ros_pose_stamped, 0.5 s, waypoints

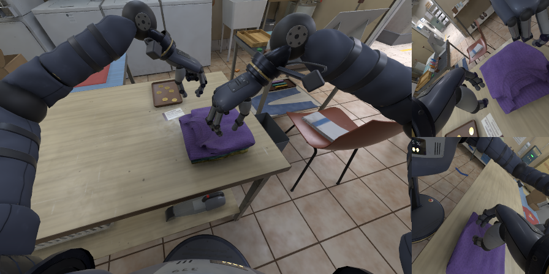R 403 -36 1011, -1 1 -100, -31 95 1, 27, tips 15 26 124, 24 68 125, 6 68 125, -10 40 67, -21 39 60. L 561 76 1007, -1 1 -100, -32 95 2, 27, tips 15 -26 124, 24 -68 125, 6 -68 125, -10 -40 66, -21 -39 59. Base. Head 3 50. Camera 127 5 1302, 64 3 -77, 5 -100 0
right_pose: {position: {x: 0.4030, y: -0.0359, z: 1.0109}, orientation: {x: 0.158, y: -0.987, z: -0.007, w: 0.001}}
right_gripper: {position: 0.0273}
right_thumb: {thumb_x: 0.0149, thumb_y: 0.0257, thumb_z: 0.1240}
right_index: {index_x: 0.0237, index_y: 0.0680, index_z: 0.1253}
right_middle: {middle_x: 0.0062, middle_y: 0.0680, middle_z: 0.1251}
right_ring: {ring_x: -0.0099, ring_y: 0.0398, ring_z: 0.0665}
right_little: {little_x: -0.0210, little_y: 0.0387, little_z: 0.0597}
left_pose: {position: {x: 0.5614, y: 0.0761, z: 1.0069}, orientation: {x: 0.163, y: -0.987, z: -0.008, w: 0.001}}
left_gripper: {position: 0.0273}
left_thumb: {thumb_x: 0.0149, thumb_y: -0.0256, thumb_z: 0.1244}
left_index: {index_x: 0.0235, index_y: -0.0680, index_z: 0.1253}
left_middle: {middle_x: 0.0062, middle_y: -0.0678, middle_z: 0.1252}
left_ring: {ring_x: -0.0099, ring_y: -0.0402, ring_z: 0.0658}
left_little: {little_x: -0.0213, little_y: -0.0391, little_z: 0.0594}
base: {forward: 0.0000, left: 0.0000, turn_left: 0.000}
head: {pan: 0.054, tilt: 0.874}

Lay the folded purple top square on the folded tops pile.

right_pose: {position: {x: 0.3966, y: -0.0283, z: 1.0134}, orientation: {x: 0.158, y: -0.987, z: 0.001, w: -0.002}}
right_gripper: {position: 0.0271}
right_thumb: {thumb_x: 0.0148, thumb_y: 0.0258, thumb_z: 0.1240}
right_index: {index_x: 0.0236, index_y: 0.0678, index_z: 0.1250}
right_middle: {middle_x: 0.0062, middle_y: 0.0683, middle_z: 0.1251}
right_ring: {ring_x: -0.0099, ring_y: 0.0399, ring_z: 0.0664}
right_little: {little_x: -0.0207, little_y: 0.0387, little_z: 0.0597}
left_pose: {position: {x: 0.5625, y: 0.0912, z: 1.0078}, orientation: {x: 0.162, y: -0.987, z: -0.001, w: 0.002}}
left_gripper: {position: 0.0269}
left_thumb: {thumb_x: 0.0151, thumb_y: -0.0255, thumb_z: 0.1244}
left_index: {index_x: 0.0240, index_y: -0.0680, index_z: 0.1249}
left_middle: {middle_x: 0.0062, middle_y: -0.0677, middle_z: 0.1252}
left_ring: {ring_x: -0.0100, ring_y: -0.0406, ring_z: 0.0653}
left_little: {little_x: -0.0204, little_y: -0.0389, little_z: 0.0594}
base: {forward: 0.0000, left: 0.0000, turn_left: -0.001}
